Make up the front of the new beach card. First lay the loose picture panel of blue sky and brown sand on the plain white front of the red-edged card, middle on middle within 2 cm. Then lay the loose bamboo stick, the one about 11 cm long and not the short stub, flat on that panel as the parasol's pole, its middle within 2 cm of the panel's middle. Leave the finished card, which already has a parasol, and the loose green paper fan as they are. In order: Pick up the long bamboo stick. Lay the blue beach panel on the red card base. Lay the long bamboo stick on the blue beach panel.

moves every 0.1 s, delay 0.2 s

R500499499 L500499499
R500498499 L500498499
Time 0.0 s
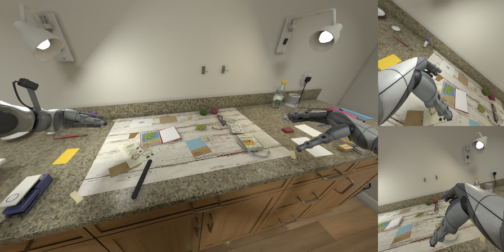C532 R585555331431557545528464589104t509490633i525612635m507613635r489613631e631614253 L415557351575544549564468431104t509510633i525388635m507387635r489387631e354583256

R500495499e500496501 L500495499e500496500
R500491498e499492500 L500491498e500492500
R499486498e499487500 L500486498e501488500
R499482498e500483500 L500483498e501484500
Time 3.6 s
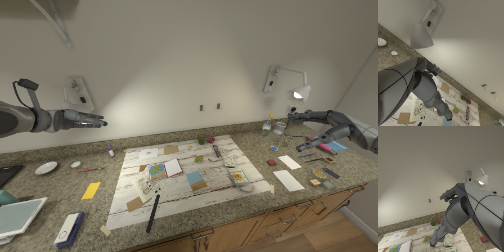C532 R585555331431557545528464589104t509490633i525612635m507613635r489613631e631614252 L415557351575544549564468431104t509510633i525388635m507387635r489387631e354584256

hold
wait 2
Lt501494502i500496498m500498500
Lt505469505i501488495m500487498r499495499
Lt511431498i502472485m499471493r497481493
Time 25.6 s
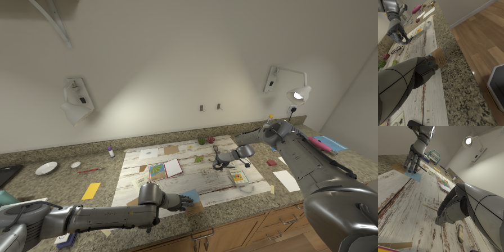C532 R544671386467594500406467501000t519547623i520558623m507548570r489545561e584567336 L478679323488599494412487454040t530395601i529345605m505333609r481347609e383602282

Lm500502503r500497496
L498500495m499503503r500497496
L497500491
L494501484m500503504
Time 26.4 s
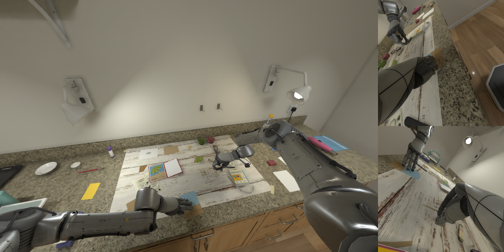C532 R544672386467594499406467500000t519547623i520558623m507548570r489545561e583567335 L476679318489599494412487454040t530395601i529345605m503333608r481346609e380603277

L491502474m502504504
L491502475m502504505
L491502474
L490501474m502505506r499497497e491498490
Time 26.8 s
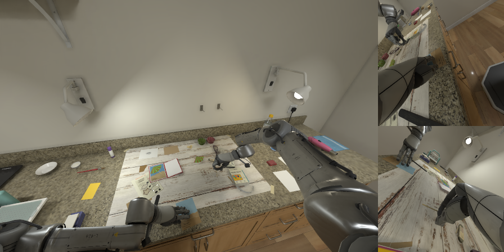C532 R544671386467594500406467500000t519547623i520558623m507548570r489545561e583567336 L472679308489599494412488454040t530395601i529345605m504333609r481346609e375605270

L491501475r499497496e492498491
L493501481r499497496e495499493
L495501487m502505505r500499498e497499496
L497496492m502504504e498496502
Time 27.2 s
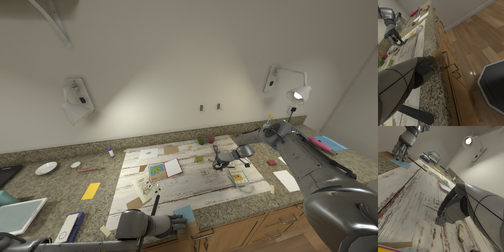C532 R544671387467594500406467500000t519547623i520558623m507548570r489545561e583567336 L469679298489599495412488454040t530395601i529345605m505333609r481344607e370606263

L498489496499501500500m502505505e497493503
L498484498503500494500e490493491
L498481498506500488500m499499499r500500501e483495476
L496482496508500485500m498497497e481497466
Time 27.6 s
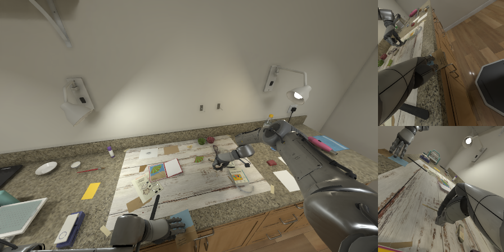C532 R544671387467594500406467500000t519547623i520558623m507548570r489545561e583567336 L467677295489599494412488454038t530395601i529345605m506337613r481343605e369605261

L495484496509500484500m499497497
L496488497509500485500m499498498
L497491498507500487500
L498494498504500492500
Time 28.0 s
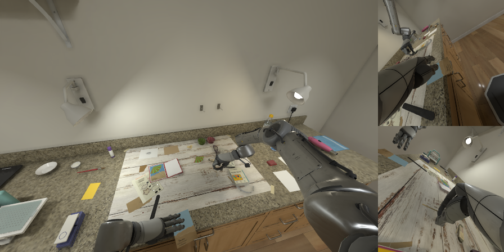C532 R544671387467594500406467500000t519547623i520558623m507548570r489545561e583567336 L467670295509599505412510454039t530395601i529345605m505335611r481343605e361604248

hold
hold
L501500499
Lr500498497
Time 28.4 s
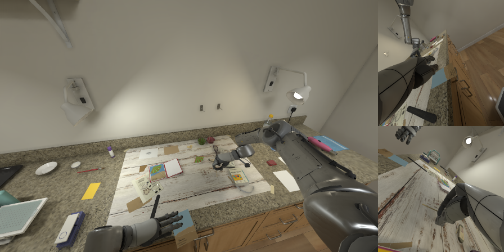C532 R544671387467594500406467500000t519547623i520558623m507548570r489545561e583567336 L467667295521597511414524455039t530395601i529345605m504334610r481343606e359604240

Lt498510510i500505506m500503503r500498498
Lt491540529i499515516m501515513r501525519
Lt484576535i497532525m502533521r504579521
Lt482596520i497533521m502537518r507606484
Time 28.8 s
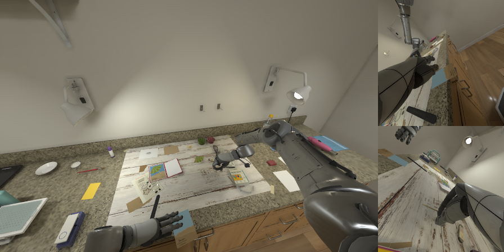C532 R544671387467594500406467500000t519547623i520558623m507548570r489545561e583567336 L467667295521597511414524455040t530397603i529346606m504335611r481343605e359605240

Li498521512m501534511r507578444
Li499512505m501520504
Rt501503498i501497498 Lt498516496
Rt500502498i501498498 Lm500503500r500500495
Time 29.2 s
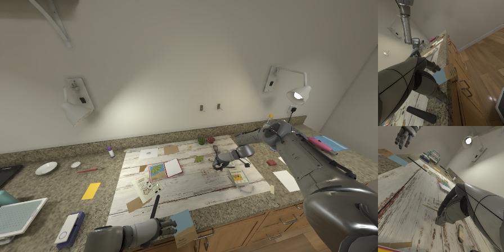C532 R544671387467594500406467500000t519547623i520558623m507548570r489545561e583567336 L467667295521597511414524455098t511494637i526382633m507377634r488453595e359605240

Rt501503498
Ri500497498 Le498490514
Le496482523
Ri500497498 Le496479525
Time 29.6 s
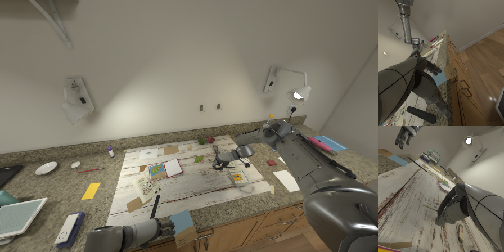C532 R544671387467594500406467500000t519546622i520558623m507548570r489545561e583567336 L467667295521597511414524455104t509509633i525388635m507387635r489457572e359605240

Le498480524
Li500502500m500501500e499480524
L502500499501497499500t500497501i500506500m500505500
L505500498502493498500t501493501i500508500m500508500e503513491
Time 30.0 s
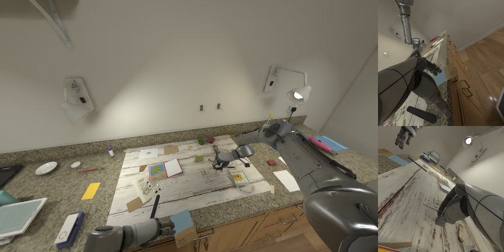C532 R544671387467594500406467500000t519546622i520558623m507548570r489545561e583567336 L467667295521597511414524455104t509510633i525388635m507387635r489457572e358597248

L508499496503489497500t501490501i500509500m500510500
L510499496505485496500t501492500i500510500m500510500
L511500496506483495500i500510500m500510500
L512501496506482495500t501497499i500510500m500511500
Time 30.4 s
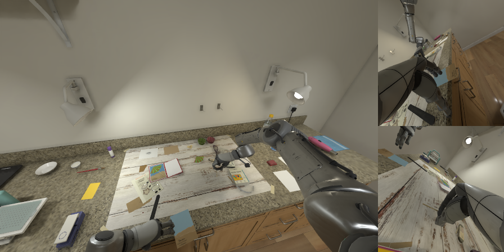C532 R544671386467594500406467500000t519546622i520558623m507548570r489545561e583567336 L469667295522596516419527448090t510503635i525397635m507395635r489457572e359601246

L512501496506482496500t501494500i500510500m500511500
L512501496506482496500t501491500i500511500m500511500
R500499499 L512500496507482497500t502490500i500511500m500510500e533537461
L513501496507482497500t502489500i500511500m500510500
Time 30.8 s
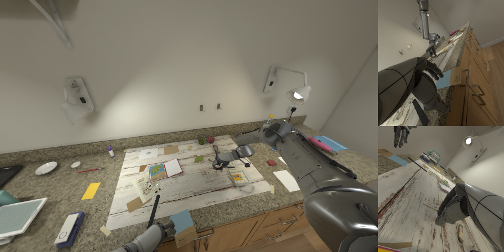C532 R544671387467594500406467500000t519546622i520558623m507548570r489545561e583567336 L474667294523593528437537432070t511496634i525411635m507409635r489457572e367619228

L513501496507482497500t502489500i500506500m500511500
L513501496507482497500t502489500i500504500m500505500
L514501496507482498500t502490500i500503500m500504500
L514501496507482498500t500498500r500500499e546522472
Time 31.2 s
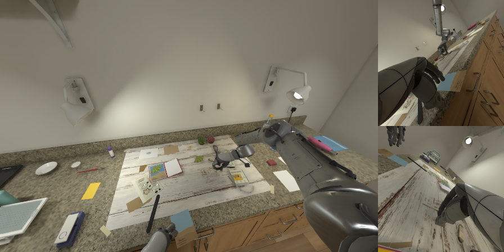C532 R544671387467594500406467500000t519546622i520558623m507548570r489545561e583567336 L479667294519589542458546422043t513482634i525424635m507423635r489457572e382634212

L514502496508483498500i500499500m500500501
L514502497508483499500t500499500i500501500m500501500
L515502497507483499500t500498500i500501500
L515501496507482500500t501488498i500506499m500506498r500500499
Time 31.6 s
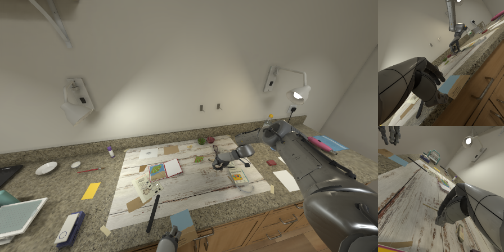C532 R544671387467594500406467500000t519546622i520558623m507548570r489545561e583567336 L485667293510583555481555419033t514476634i525426635m507426635r489457571e401643199

L515502496508483500500t500499500i500501500m500501500r500500501
L515502497508483500500t500498500m500501500r500500501
L515503498507483500500t500502501m500497501e540507507
L515504497507483500500e539506512
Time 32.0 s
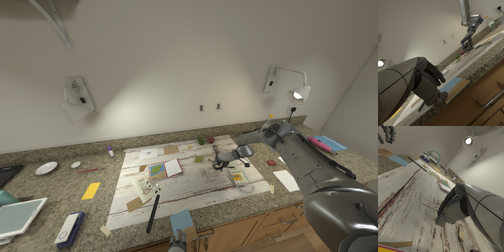C532 R544671387467594500406467500000t519546622i520558623m507548570r489545561e583567336 L491668292495577564502564423023t515469633i525430635m507430634r489457571e420648192

L514509499507485500500
L511517500505487500500
L506520500503491500500
L501518500
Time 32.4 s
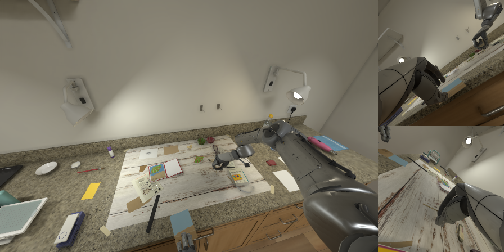C532 R544671387467594500406467501000t519546622i520558623m507548570r489545561e582568336 L496670292479569569519572434027t515471634i525428635m507427635r489457571e437650195

L499511501
L498504500
hold
hold
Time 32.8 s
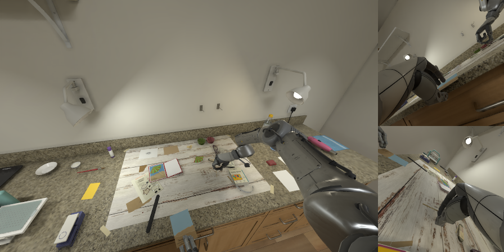C532 R544671387467594500406467500000t519546622i520558623m507548570r489545561e582567336 L498677293473567569524574438027t515471634i525428635m507427635r489457571e443651198

L499500502
L497500506
L495499509
L494499511
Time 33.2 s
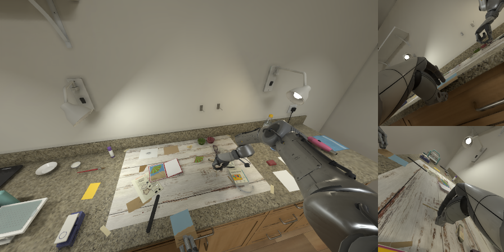C532 R544671387467594500406467500000t519546622i520558623m507548570r489545561e582567336 L497678293473567569524574437027t515471634i525428635m507427635r489457571e443651198

L495499510
L497499507
L498499503
hold
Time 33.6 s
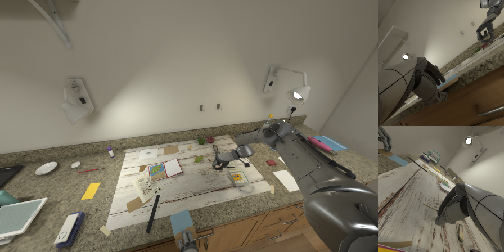C532 R544671387467594500406467500000t519546622i520558623m507548570r489545561e582567336 L496678298473567569524574437027t515471634i525428635m507427635r489457571e442651201

hold
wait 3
L498499499
hold
hold
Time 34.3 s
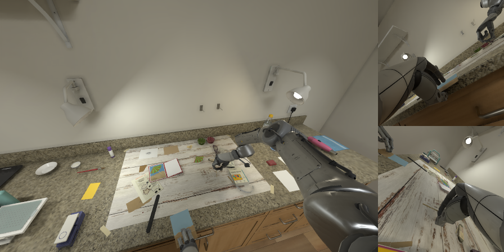C532 R544671387467594500406467500000t519546622i520558623m507548570r489545561e582567336 L495677299473567569524574437027t515471634i525428635m507427635r489457571e442651201

hold
Lt501496500i500503500m500504500
Lt501495500i500504500m500505500
Lt501495500i500504500m500505500
Lt501496500i500504500m500505500
Lt501497500i500504500m500505500
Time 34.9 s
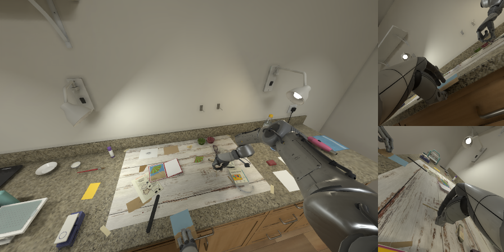C532 R544671387467594500406467500000t519546622i520558623m507548570r489545561e582567336 L495677299473567569524574437021t516468634i525431635m507430635r489457571e442651201

Lt501497500i500504500m500505500
Lt501497500i500504500m500505500
Lt501496500i500505500m500505500
Lt500501500i500505500m500501499
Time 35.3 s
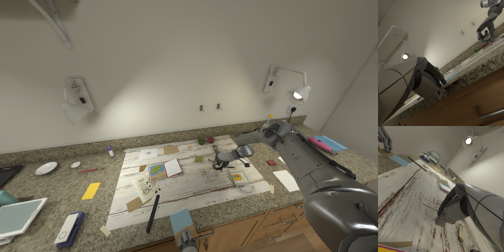C532 R544671387467594500406467500000t519546622i520558623m507548570r489545561e582567336 L495677299473567569524574437011t516464634i525436635m507437636r489457571e442651201

Li500505500
Lt500497500i500501500m500503499
Lt501491498i500501499m500504499r500500499
Lt501488496i499502498m500505498r500500497
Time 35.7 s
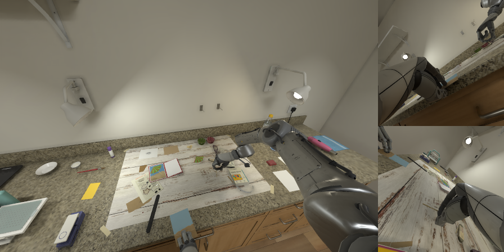C532 R544671387467594500406467500000t519546622i520558623m507548570r489545561e582567336 L495677299473567569524574437009t516464635i525441636m507439635r489457571e442651201

Lt501490497
Lt501491498i499503499r500500497
Lt501492498m499506498r500500497
Lt501492498m499507498r500500497
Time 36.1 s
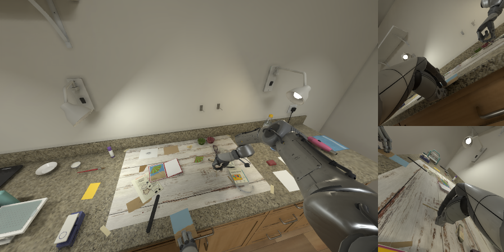C532 R544671387467594500406467500000t519546622i520558623m507548570r489545561e582567336 L495677299473567569524574438006t517462634i525441635m507439635r489457569e442651201

L500500499500500500500t501492497m499507497r500499497
hold
Lt501491497i500502499m500506497r500499497
L498495500
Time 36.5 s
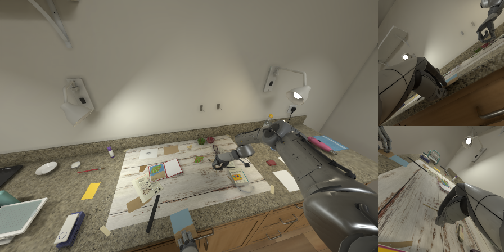C532 R544671387467594500406467500000t519546622i520558623m507548570r489545561e582567336 L495677299473567569524574438006t516462634i525441635m507439636r489456565e442651202

L498488501t501491498r500499497
L497479504
L496472507t500493499m499506498r500499498
L495465512t500495498r500499499
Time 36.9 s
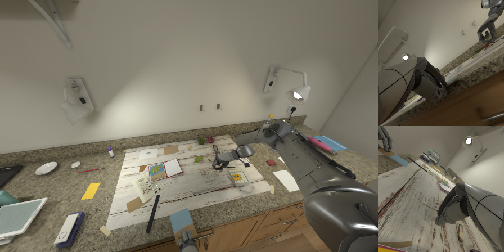C532 R544671387467594500406467500000t519546622i520558623m507548570r489545561e582567336 L495675300473567569524574438004t517461634i525441635m507440635r489455562e441651201

L493460517t499496499i500503500
L490459524499499500500t499497499r500499500
L488461531t499497499i499503499
L487468539500498499500t499496499i499503499m500503499e508502530
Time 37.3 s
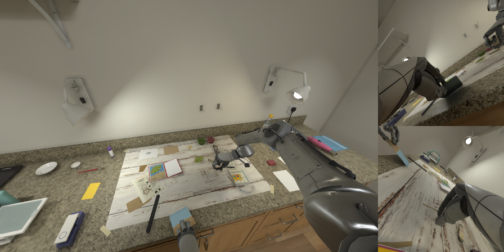C532 R544671387467594500406467500000t519546622i520558623m507548570r489545561e582567336 L493661305473567569524574437000t517457633i525442635m506444634r489454560e442651202

L486479545500498499500t499496499
L485489550t499496499
L485496551500499500500t498495498e496498547
L486500551499499499500t498495498e490496553
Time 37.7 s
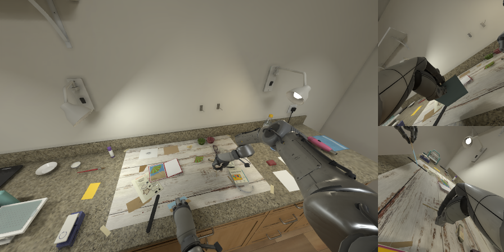C532 R544671387467594500406467500000t519546622i520558623m507548570r489545561e582567336 L488648321472569567526572436000t517457633i525443635m506444634r489453560e446652213

L486501551499499499500t498495499e491494552
L486500552t498495499e488490554
L486500552500499500500t498495499e489488552
L485500552499498499500t498495498i500504499e495486547
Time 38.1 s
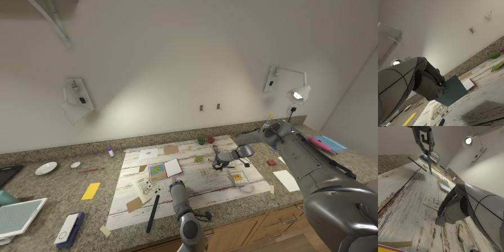C532 R544671387467594500406467500000t519546622i520558623m507548570r489545561e583567336 L482648344471570565528571436000t517457633i525443635m506444634r489453560e444650233

L485501552t498495498m500503499e494483547
L485501552499499499500t497495498e491479549
Ri501496498 L484501552t497495498i499503499e495478546
L486500547499499500500t497494498e501479538
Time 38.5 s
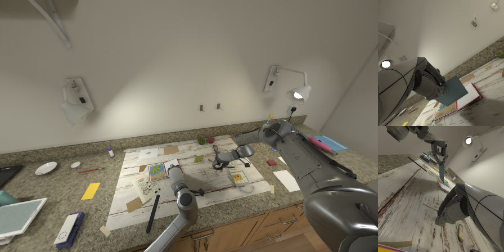C532 R544671387467594500406467500000t519546622i520558623m507548570r489545561e583567336 L476649366470571564530570435000t517457634i526444635m506444634r489453560e440645253

L489500538t497494498e501481532
L492499524500500499500t497494498e498485525
L495499510t497494498e497491513
Lt497494498e499496506
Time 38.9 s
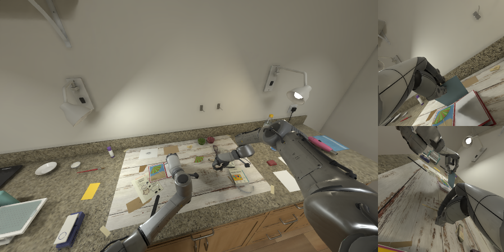C532 R544671386467594500406467500000t519546622i520558623m507548570r489545561e583567335 L471649386469572562530569435000t517458634i525444635m507445634r489453560e440636269

Lt497494499
Lt497494499
Lt497494498
Lt497494498i499504499m500504499
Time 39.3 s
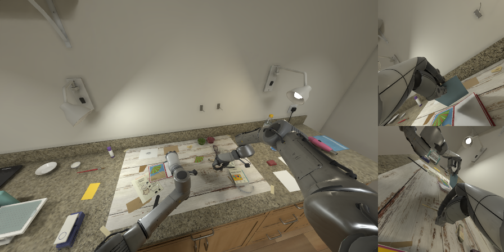C532 R544671386467594500406467500000t519546622i520558623m507548570r489545561e583567336 L470649389470572562531569435000t517458634i525444635m507445634r489453560e438634272

L499501499500504500500t497494498
L499503499500507500500t497494498
L499507499500508500500t497493497
L499512498500506500500t497493497
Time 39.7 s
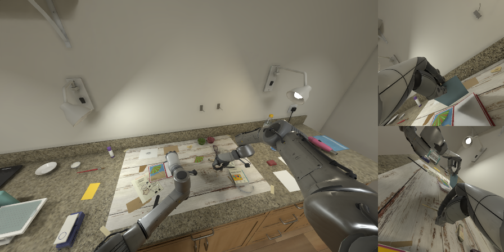C532 R544672386467594500406467501000t519546622i520558623m507548570r489545561e583567335 L470650389471572563529569434000t517458634i525444635m507445635r489453560e437635271

L500513496t497493498
L503511493t497493498
L503508492t497493498
L501506493500501500500t497493498
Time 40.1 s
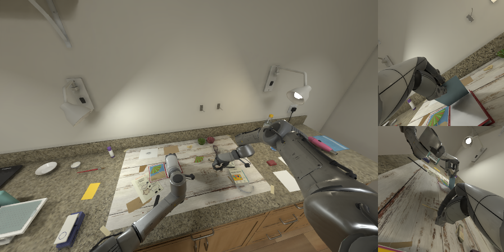C532 R544671386467594500406467500000t519546622i520558623m507548570r489545561e583567336 L471654389476572565524569432000t517458634i525444635m507445635r489453560e434636270

Lt497493498
L499500498t497492498
Lt497492497
Lt497493497
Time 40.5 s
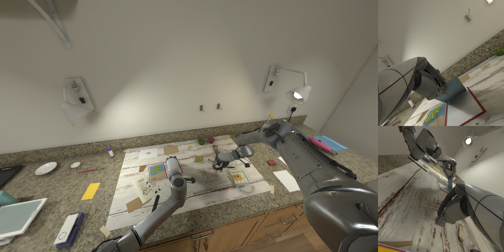C532 R544671386467594500406467500000t519546622i520558623m507548570r489545561e583567336 L472657387477572565523569432000t517458634i525444635m507445635r489453560e433637268

L500499499t498495498i500502499m500502498
L501500499499500499500t499498500i500501500m500501500
L501502498496500498500t500500501i500499500m500499500
L501505497494500497500
